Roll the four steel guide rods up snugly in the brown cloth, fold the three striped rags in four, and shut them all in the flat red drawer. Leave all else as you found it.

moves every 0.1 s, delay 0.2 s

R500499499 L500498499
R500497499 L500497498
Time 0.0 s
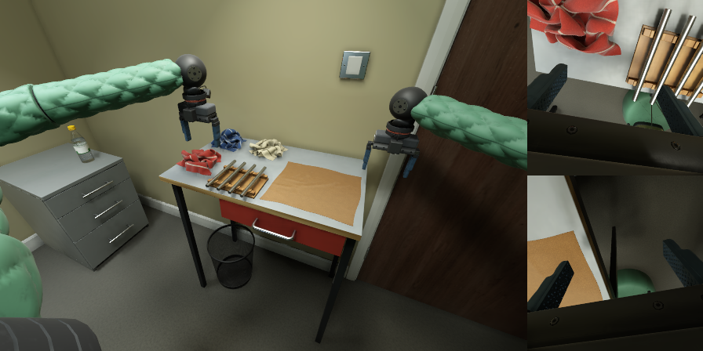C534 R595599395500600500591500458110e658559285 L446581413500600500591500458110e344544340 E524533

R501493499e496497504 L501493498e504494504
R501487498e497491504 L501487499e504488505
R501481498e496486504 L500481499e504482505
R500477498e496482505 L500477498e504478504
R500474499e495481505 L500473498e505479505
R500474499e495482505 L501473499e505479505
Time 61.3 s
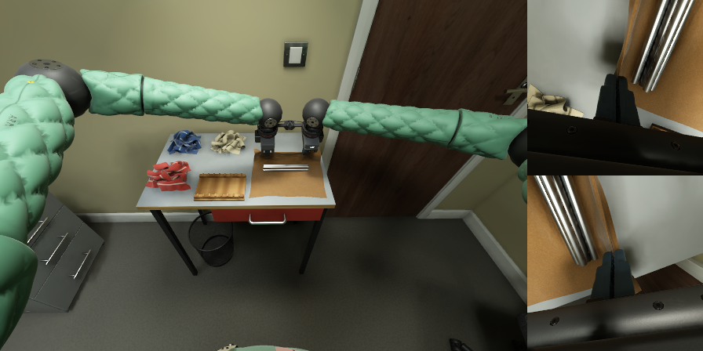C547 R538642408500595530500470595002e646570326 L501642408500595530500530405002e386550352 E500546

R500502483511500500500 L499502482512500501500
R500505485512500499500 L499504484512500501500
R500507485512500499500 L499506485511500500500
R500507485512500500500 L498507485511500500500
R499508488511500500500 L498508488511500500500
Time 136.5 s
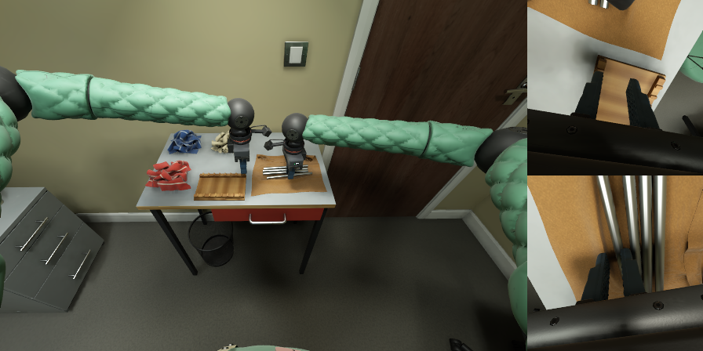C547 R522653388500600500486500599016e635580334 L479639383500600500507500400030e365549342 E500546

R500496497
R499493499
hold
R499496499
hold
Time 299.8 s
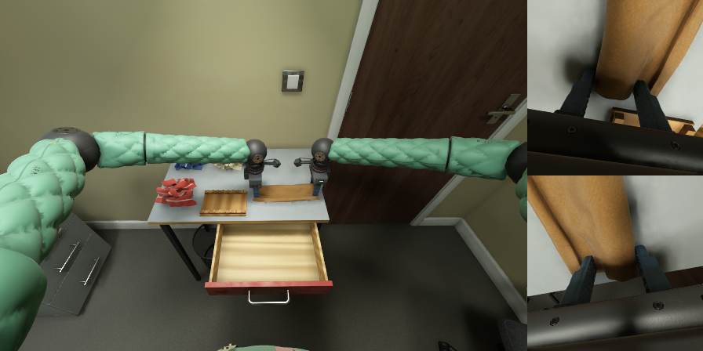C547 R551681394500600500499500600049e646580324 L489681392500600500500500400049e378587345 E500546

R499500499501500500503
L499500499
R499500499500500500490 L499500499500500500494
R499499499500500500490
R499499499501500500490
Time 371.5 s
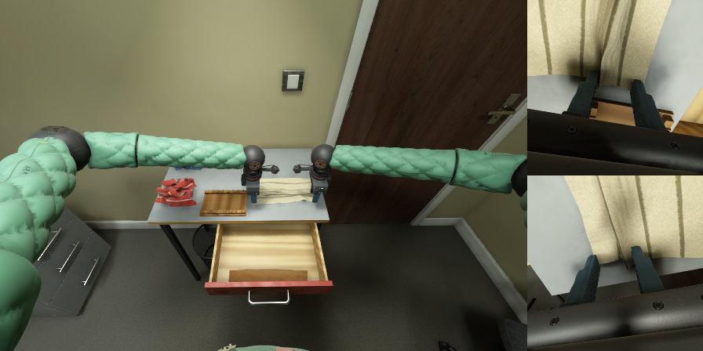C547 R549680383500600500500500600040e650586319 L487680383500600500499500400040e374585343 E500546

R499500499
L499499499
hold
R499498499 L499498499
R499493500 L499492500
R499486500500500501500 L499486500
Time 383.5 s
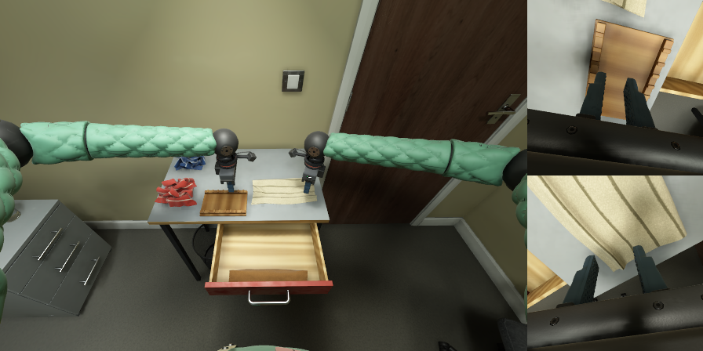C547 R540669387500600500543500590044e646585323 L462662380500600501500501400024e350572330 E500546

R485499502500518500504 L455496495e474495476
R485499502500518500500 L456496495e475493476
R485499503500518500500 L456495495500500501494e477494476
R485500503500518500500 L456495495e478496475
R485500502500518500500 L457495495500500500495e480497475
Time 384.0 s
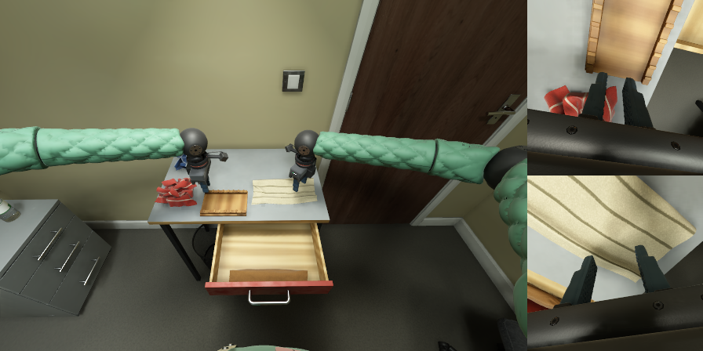C547 R532669389500600500571500571048e640588328 L438660378500600501500501400015e334568315 E500546

R486502502500518500500 L456498495e480497474
R487504503500518500503 L454500495e481496474
R487505503501518500500 L454500496
R488506503501519500500 L455500496500500500491
R488506502500519500500 L455500495
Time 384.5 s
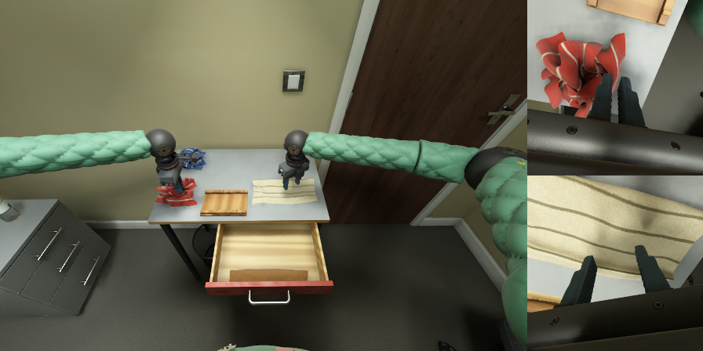C547 R525671391500600500590500543051e634592331 L414659376500600501499501400009e322565298 E500546

R488506502500518500500 L456501495
R492505501500515500500 L467503496500500501500
R496506500500512501500 L478505497
R499506500501510501500 L484507498e499501498
R499506500501509500500 L486507498e500500500
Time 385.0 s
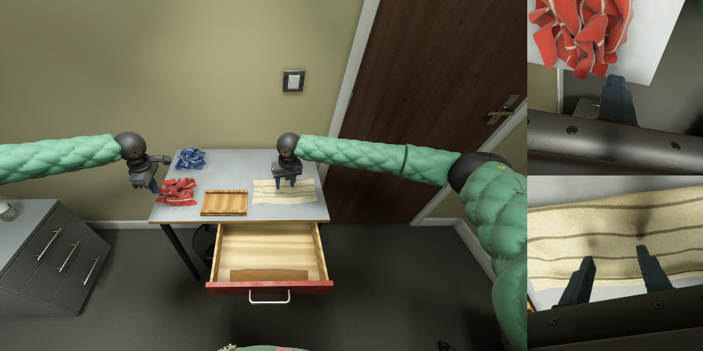C547 R520675393500600500599500514051e630598333 L394661375500600500499500400000e315565285 E500546

R499503499500506500500 L491503498
R500500499
hold
hold
hold
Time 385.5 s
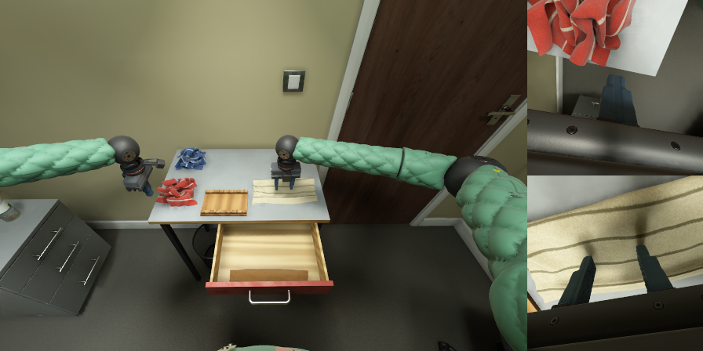C547 R519677393500600500600500505051e629600333 L390664374500600500500500400000e314564283 E500546

hold
L502498499
R502499499 L503497498
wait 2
R501498499
hold
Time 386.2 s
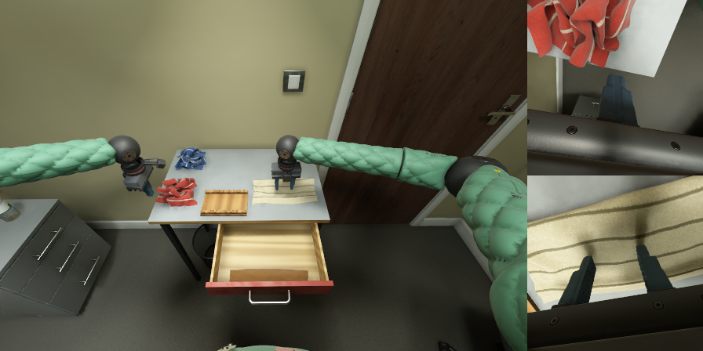C547 R519677393500600500600500505051e629600332 L390664374500600500500500400000e314564283 E500546

R501499499
R501502499
R501505499e494502503
R501506499
R501505499
hold
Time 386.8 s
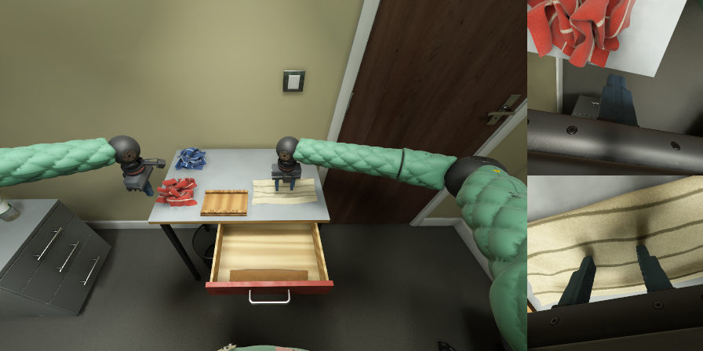C547 R519679393500600500600500505051e629600332 L390664374500600500500500400000e314564283 E500546

hold
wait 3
R501500499
R501501499
R501502499
R500502499500500500497
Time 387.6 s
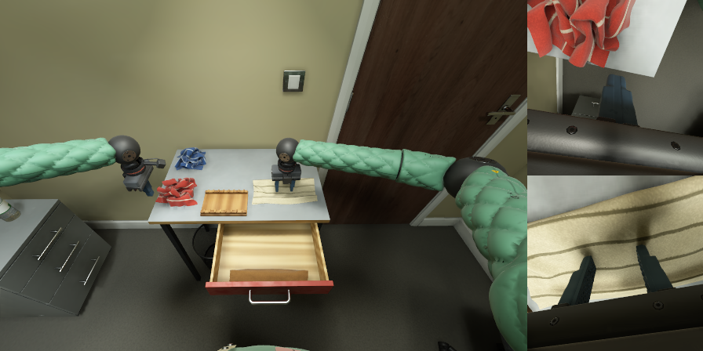C547 R519680393500600500600500505051e628600332 L390664374500600500500500400000e314564283 E500546

R500502499
R501502499
hold
hold
hold
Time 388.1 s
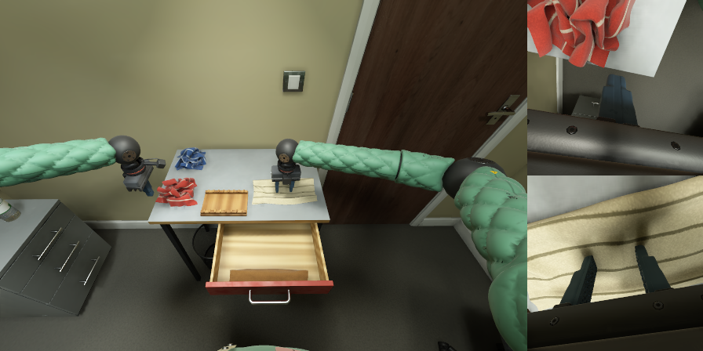C547 R519681393500600500600500505048e628601333 L390664374500600500500500400000e314564283 E500546

R501502499500500500493
hold
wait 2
R501502499500500500493
hold
hold
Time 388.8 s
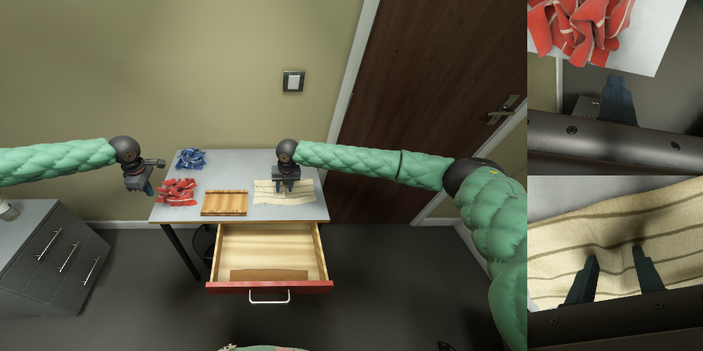C547 R519681393500600500600500505035e628601333 L390664374500600500500500400000e314564283 E500546

R501501499
R501501499500501500492
hold
R501502498500500500500
hold
R501502499500500500493
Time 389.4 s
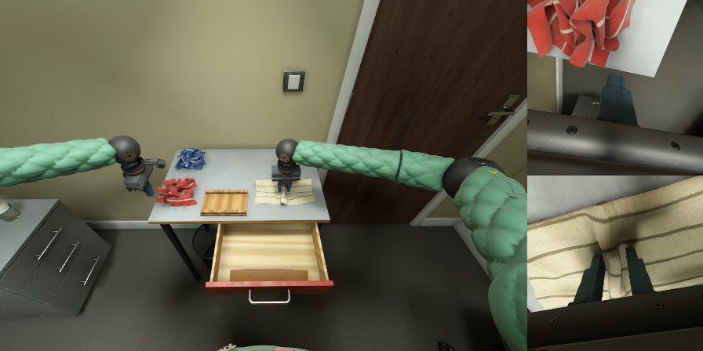C547 R519681393500600500600500505027e628601333 L390664374500600500500500400000e314564283 E500546

hold
hold
hold
R501501499500500500493
hold
R501502498
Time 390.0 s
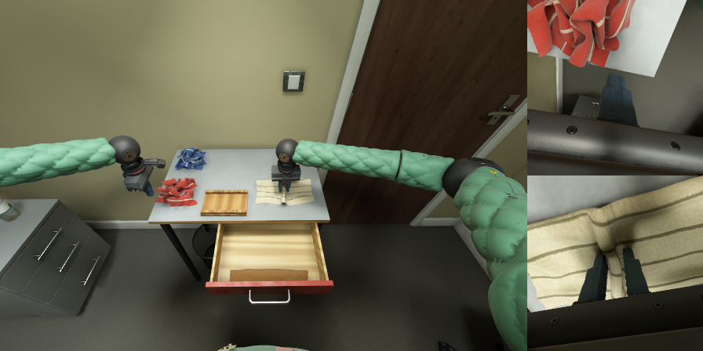C547 R519681393500600500600500505014e628601333 L390664374500600500500500400000e314564283 E500546

hold
R501502498500500500494
hold
R501502499500500500495
R501501499500500500495
R501502498500500500495
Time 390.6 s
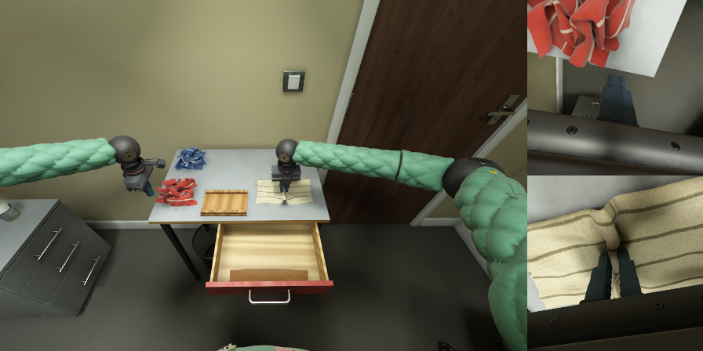C547 R519681393500600500600500505009e628601333 L390664374500600500500500400000e314564283 E500546

R501502498500500500495
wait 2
R501498499
R501493499
R500489499
R500485498 L501498499
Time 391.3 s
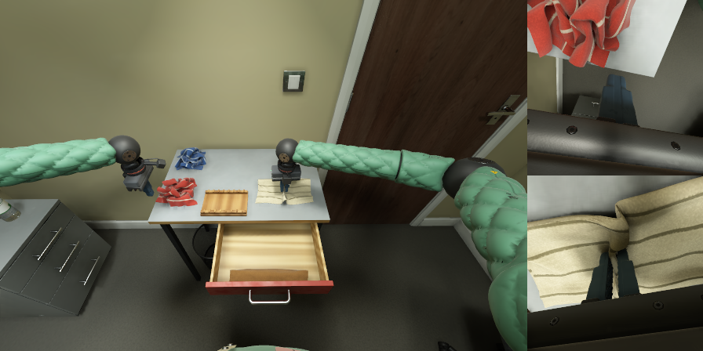C547 R520680393500600500600500505008e628600332 L390664374500600500500500400000e314564283 E500546

R501482498500499501500
R502477498
R502474498500500500500
R501472498
R501472499e498487506
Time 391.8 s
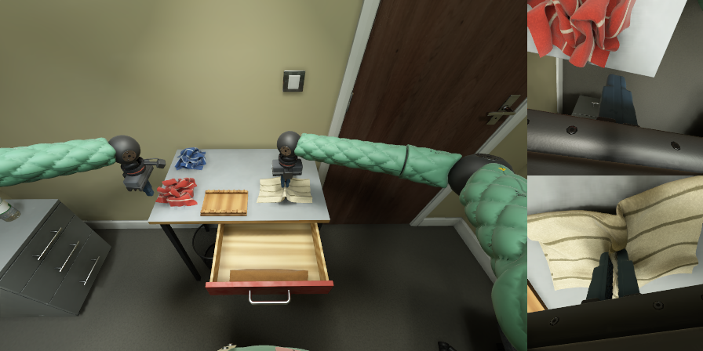C547 R520670392500600500600500505008e630597332 L390664374500600500500500400000e314564283 E500546

R501472498
R501471497
R503472493
R504473490500501500500
R504472488
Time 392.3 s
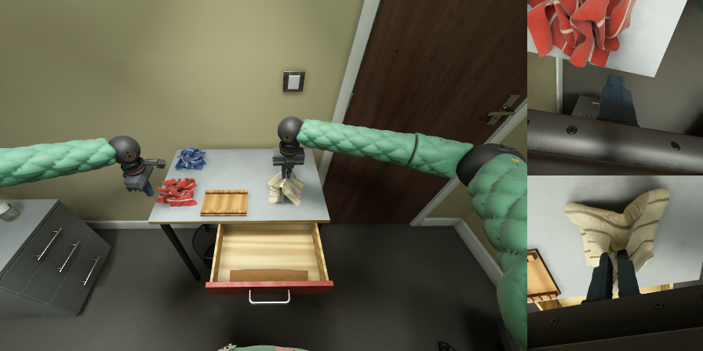C547 R520656391500600500600500505008e633590333 L390664374500600500500500400000e314564283 E500546

R504474486500501500500
R506481479500501500500e507493497
R507489471499501500500e510496494
R508493467499501500500e511499492
R508494469500501500500
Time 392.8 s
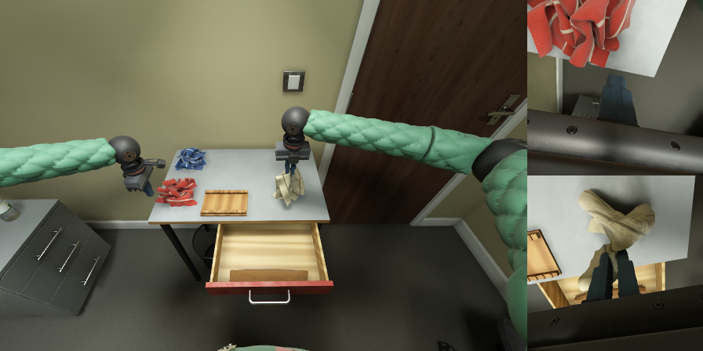C547 R522645382500600500600500503008e638585330 L390664374500600500500500400000e314564283 E500546

R506496480500501500500
R502498492
hold
R500499500
hold
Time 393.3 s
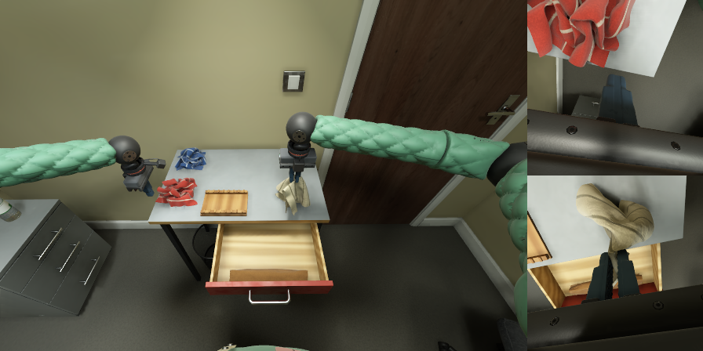C547 R524644373500600500600500502008e642585328 L390664374500600500500500400000e314565283 E500546

hold
hold
hold
hold
hold
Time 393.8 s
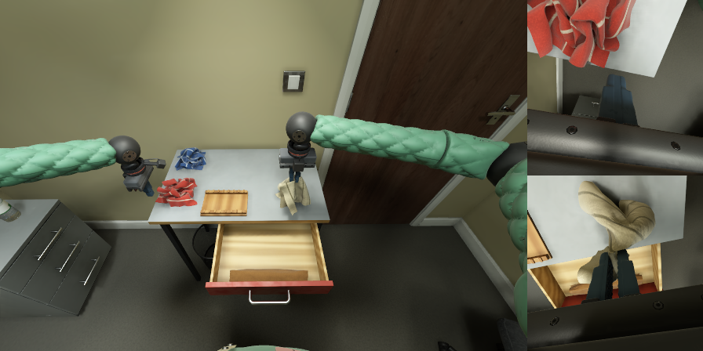C547 R524644373500600500600500502008e642585328 L390664374500600500500500400000e314564283 E500546

hold
hold
R499497508500492500500
R498495518500485500500
R497494523500482500500
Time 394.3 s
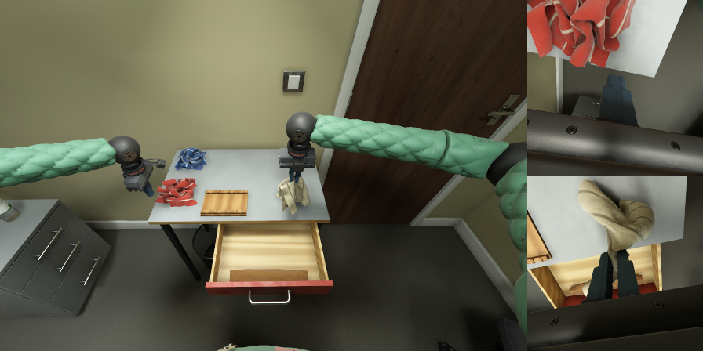C547 R524643375500600500600500507008e641585328 L390664374500600500500500400000e314565283 E500546

R497495523501482501500
R497495522501481501500
R498495521501482500500
R497495520502482499500e486493512
R497497518502484499500 L501498499
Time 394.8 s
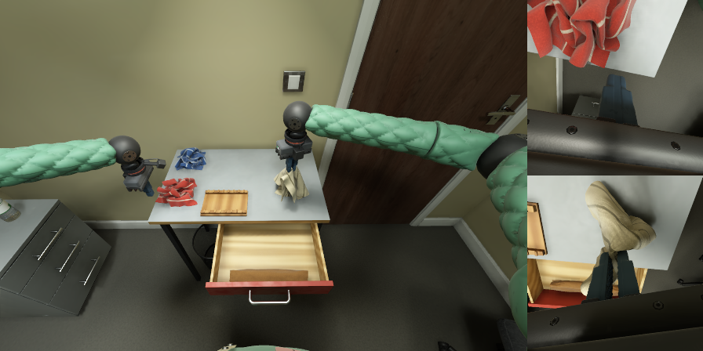C547 R522641387500600500592500539008e637582333 L390664374500600500500500400000e314564283 E500546

R498498517502484499500
R498499518503484500500
R497498518503484500500
R497498517503484499500
R498498517503484499500
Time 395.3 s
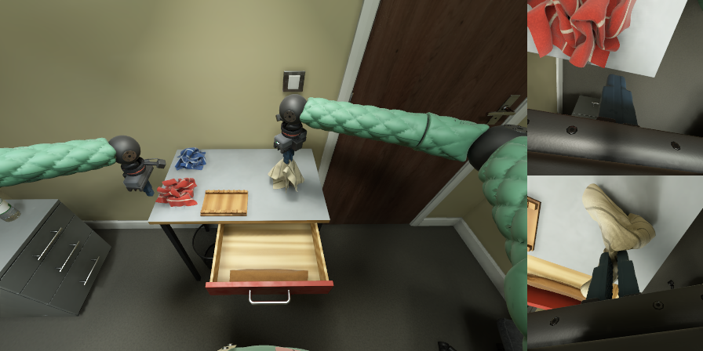C547 R520641398500600504576497565008e632580336 L390664374500600500500500400000e314564283 E500546

R498499517503484499500
R497499518502483500500
R497499517503483500500e487496509
R498499517504484498500
R499499516505484497500
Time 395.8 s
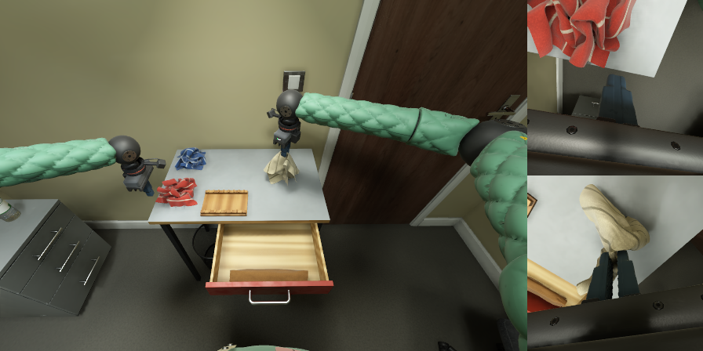C547 R518641407500600509552493585008e628577339 L391664374500600500500500400000e314564283 E500546

R498500516506483497500
R498501516506483497500
R498501517507483497500
R498500516506483497500
R498500516506482497500
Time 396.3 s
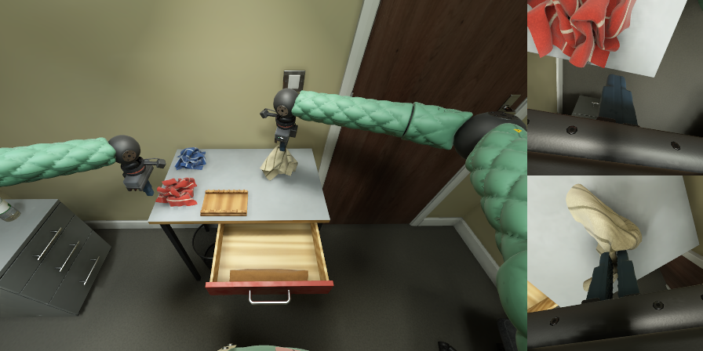C547 R517642417501598519523481596008e625575342 L391663374500600500500500400000e314564282 E500546

R498501515506484498500
R499505508507490499500
R500510500508497500500e498505500
R501513496509500500500
R502512494509500500500
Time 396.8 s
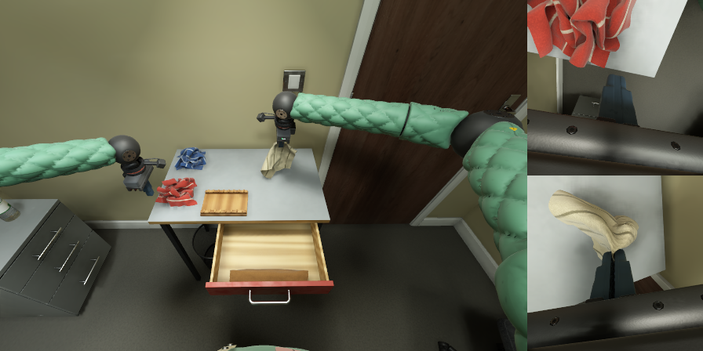C547 R516645423500595530500470595003e625575342 L391664374500600500500500400000e314564282 E500546

R501513488507500500500
R501513482504500500500
R501514479503500500500
R501514479504500500500
R501514477504500500500
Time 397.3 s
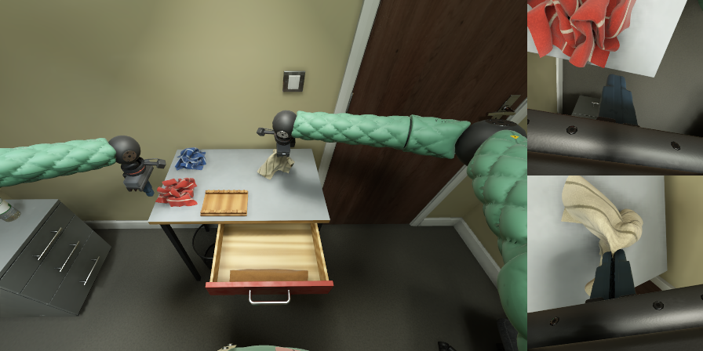C547 R516653416500591541500459591003e628580339 L391664374500600500500500400000e314564283 E500546

R501514476503500500500
R500514476503500500500
R500515476503500500500e501510497
R501514478503500500500
R501511481503500501500
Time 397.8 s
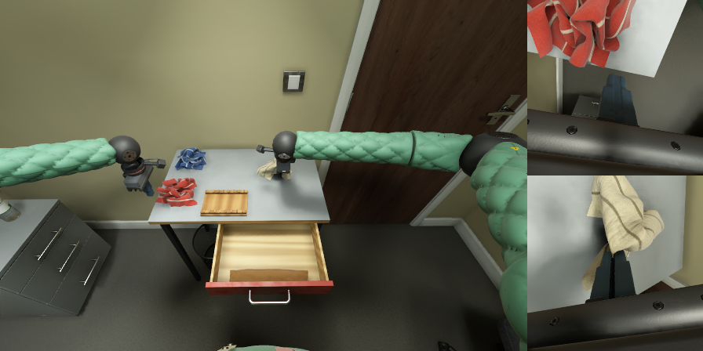C547 R515661404500589546500454589003e631585336 L390664374500600500500500400000e314564283 E500546

R501511481502500500500
R501510482502500500500
R501505489
R501501496
hold
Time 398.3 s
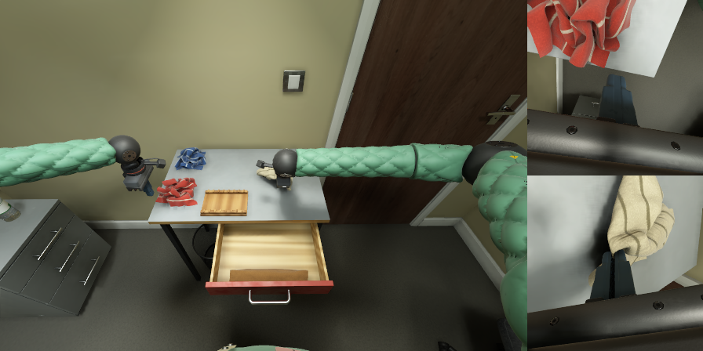C547 R516667396500587550500450587003e633589333 L390664374500600500500500400000e314564283 E500546

hold
hold
R501498499
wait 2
R503504489498500500500
R505510480496500500500
R507513475494500500500
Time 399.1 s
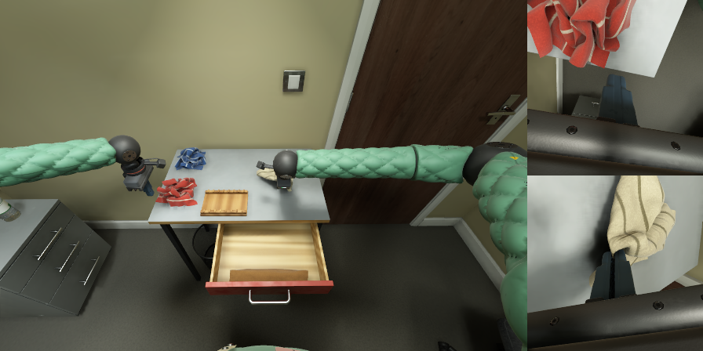C547 R515667396500587550500450587003e634590333 L390664374500600500500500400000e314564283 E500546

R507512476494500500500
R507510477493500500500e502501498
R507510478492500500500
R506509479492500500500
R506508480492500500510
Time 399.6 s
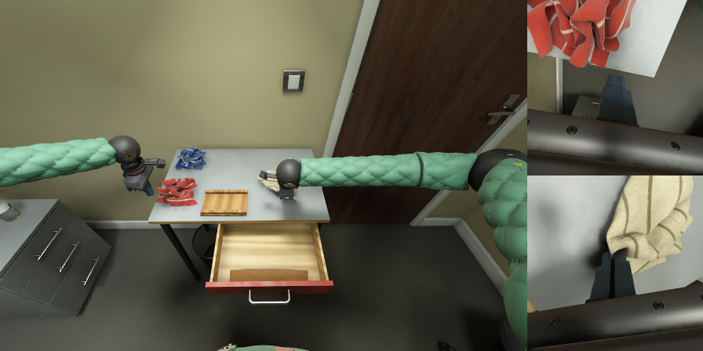C547 R518674384500592539500461592003e637592330 L390664374500600500500500400000e314564283 E500546

R504504486494500500500
R502501493495500500514
R501499497496500500500
R502497498496500500500
R506489496495500500500
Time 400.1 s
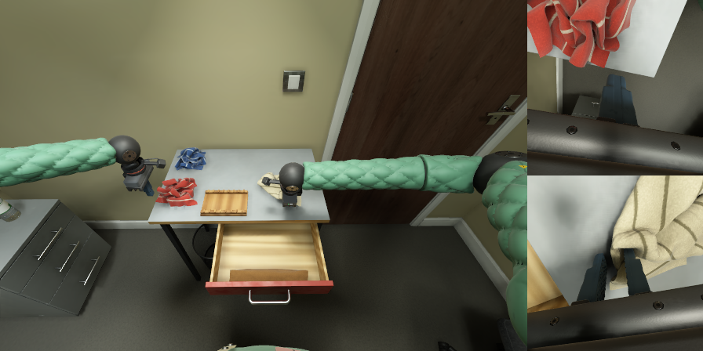C547 R520677377500596528500472596025e638592329 L390664374500600500500500400000e314564283 E500546

R510480495493500500500
R512474495492500500500
R513474497492500500500
R517478502492500500500
R522482510493500500497
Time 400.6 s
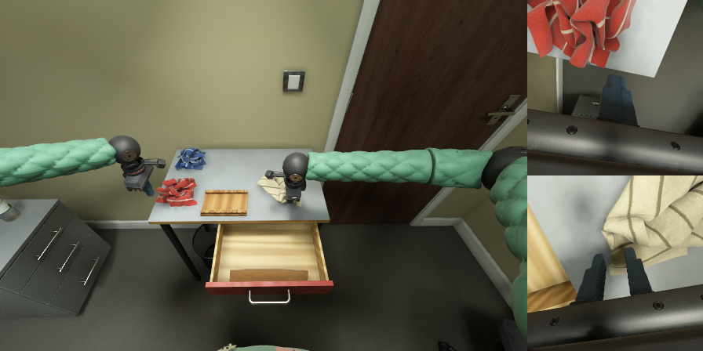C547 R524669375500598517500483598025e642586327 L390664374500600500500500400000e314564283 E500546

R524484513494500500500e508487497
R524483513494500500495e508487497
R525483513494500500500e505489498
R522485511494500500500
R514489507496500500500
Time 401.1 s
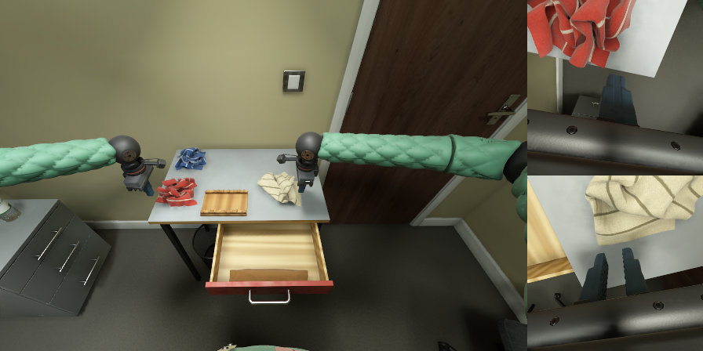C547 R535659381500600505500495600020e648579324 L390664374500600500500500400000e314564283 E500546

hold
hold
R501499499
R501500500500501500506 L503497500
R500502503 L516493505500501500500
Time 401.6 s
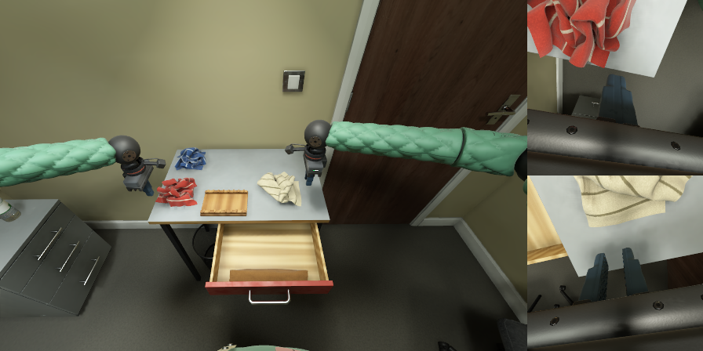C547 R540656383500600500500500600020e649577323 L390664374500600500500500400000e314564283 E500546

R498505506500500500505 L529489511500503500500
R498507509 L535488514500504500500
R498508509500500500505 L535487515500504500500
R497507509 L536487515500504500500e520499535
R496506508501500500500 L536488514500504500500
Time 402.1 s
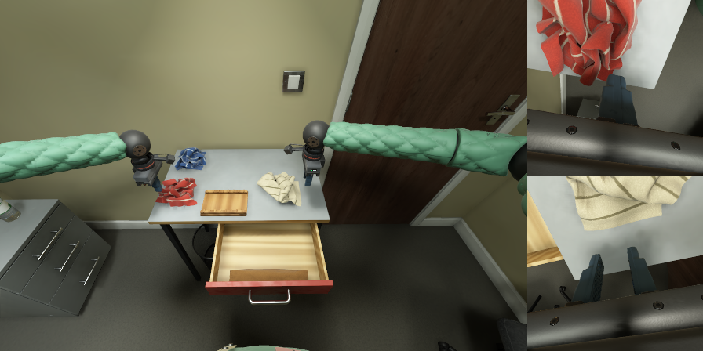C547 R539659387500600500501500600036e647579325 L402660379500600500495500400000e319565294 E500546

R497507507 L540491517500505500500
R498508506 L544495520500507500500
R498509506 L548498522500508500500e535504545
R497509507 L548499523500508500500
R498509507 L547498522501508500500
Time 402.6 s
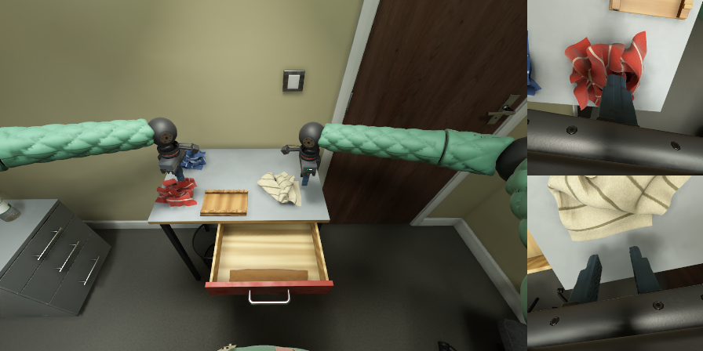C547 R537664391500600500501500600036e643581328 L423656389500600500485500401000e332565313 E500546

R497509506 L547498521501508500500
R497508506 L546497521500508500500e541504538
R497508506 L547498522500508500500
R497509507 L548498523501508500500
R498509506 L546499521501508500500
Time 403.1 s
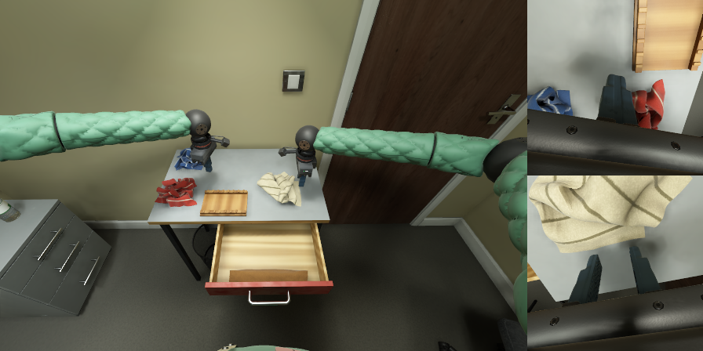C547 R535669395500600500501500600036e639584329 L448656401500600499470499405000e351567331 E500546

R498508504e489504507 L544502520501509500500e545508529
R499506502 L540506519500509500500e545508527
R498505501 L539508518500510499500e544511524
R498507500 L538508518501510499500e544512522
R498506501 L538508518501510500500
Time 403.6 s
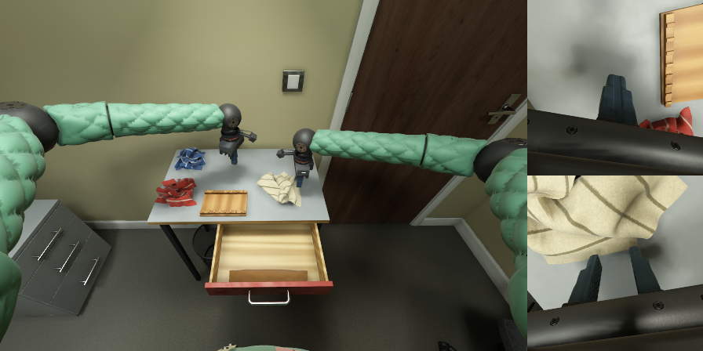C547 R534674398500600500501500600036e636586331 L471658413500600499455499411000e372570344 E500546

R499506501 L536508517501510500500
R499505500 L527507512501507500500
R499505499 L517505507501505500500
R499504499 L510503505500504500500
R499504499 L509503504500503500500
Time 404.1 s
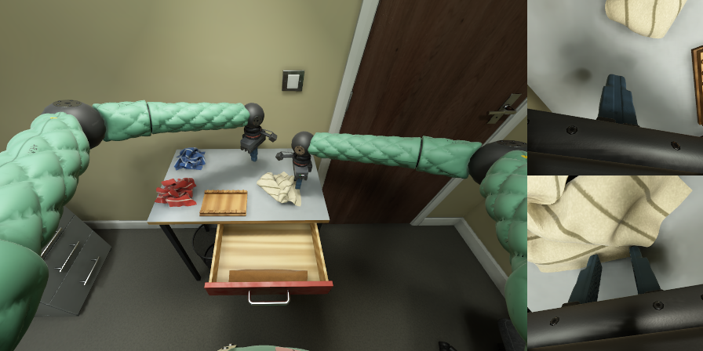C547 R533678398500600500501500600036e634588331 L489663421500600500441500419000e388573351 E500546

L506501502
L502500500
hold
hold
hold
